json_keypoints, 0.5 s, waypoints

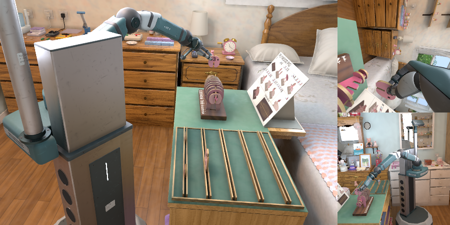R -34 -825 244, -59 -53 -61, 65 -76 2, 1, tips 15 40 124, 21 57 125, 4 56 125. Base. Camera -803 441 706, 56 -67 -49, -76 -65 3
{"arm": {"points": [36.6, -761.8, 317.8, -40.7, -817.2, 243.9, -27.1, -832.9, 244.4], "thumb": [15.2, 40.3, 124.4], "index": [20.7, 56.5, 125.0], "middle": [4.0, 55.5, 125.4]}, "base": [0.0, 0.0, 0.000]}

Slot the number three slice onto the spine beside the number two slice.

{"arm": {"points": [31.5, -755.7, 271.5, -46.6, -809.1, 197.0, -33.4, -824.0, 196.5], "thumb": [17.0, 56.0, 118.0], "index": [20.2, 46.9, 121.2], "middle": [4.3, 49.7, 122.6]}, "base": [0.1, 0.0, 0.001]}
